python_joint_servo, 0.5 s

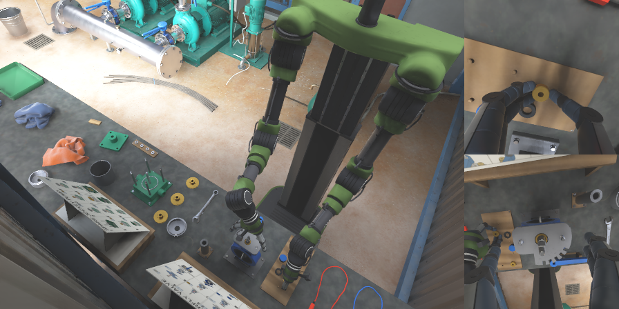R joints -17 24 82 37 -91 110, 593 0 1051, 5 -1 -100, 3 -100 1, 126, tips 0 -75 145, 12 74 147, -12 74 147. L joints -5 8 66 -19 -37 -152, 562 204 828, 0 0 -100, 98 22 0, 19, tips 0 19 146, 12 -18 147, -12 -17 147. Torso joints 805. Base. Camera 1039 209 2207, -51 -35 -79, -61 79 3
right.servo_j([-0.296, 0.411, 1.436, 0.644, -1.587, 1.917])
right.gripper.move(0.126)
right.move_thumb(0.000, -0.075, 0.145)
right.move_index(0.012, 0.074, 0.147)
right.move_middle(-0.012, 0.074, 0.147)
left.servo_j([-0.080, 0.148, 1.145, -0.325, -0.640, -2.649])
left.gripper.move(0.019)
left.move_thumb(0.000, 0.019, 0.146)
left.move_index(0.012, -0.018, 0.147)
left.move_middle(-0.012, -0.017, 0.147)
torso.move(0.805)
base.move(0.000, 0.000, 0.000)

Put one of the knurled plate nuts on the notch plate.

right.servo_j([-0.170, 0.302, 1.746, 0.698, -1.813, 1.939])
left.servo_j([-0.081, 0.147, 1.147, -0.327, -0.640, -2.646])
left.gripper.move(0.001)
left.move_thumb(0.000, 0.003, 0.139)
left.move_index(0.012, -0.006, 0.142)
left.move_middle(-0.012, -0.004, 0.142)
